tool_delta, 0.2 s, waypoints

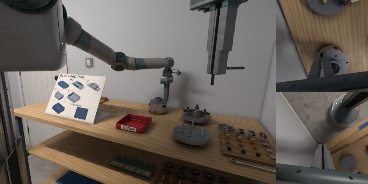R 156 19 317, 0 100 0, -42 0 91, 4. L 207 293 1108, 0 100 0, -53 0 -85, 9. Base. Camera 390, 0 21 98, 100 -1 0

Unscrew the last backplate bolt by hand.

R500500500500500500496 L499499500500500457491 B500500500
